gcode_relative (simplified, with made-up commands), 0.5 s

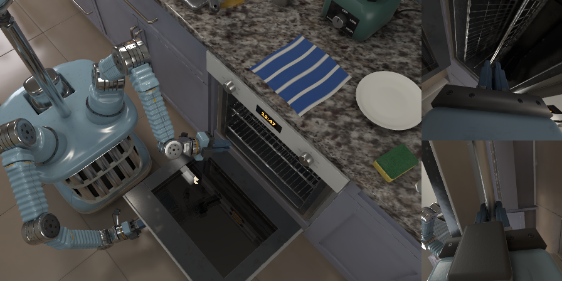R 519 19 255, 34 93 15, 0 16 -99, 21. L 580 364 600, 39 82 -42, -19 52 83, 9. Camera 1004 -86 1851, -34 30 -89, 65 76 0

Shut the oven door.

T1 G91 G1 X0.4 Y0.0 Z41.5 A-2.2 B-0.2 C0.1 S0.0
T2 G91 G1 X-14.4 Y-12.2 Z79.1 A7.5 B15.8 C-9.3 S10.5
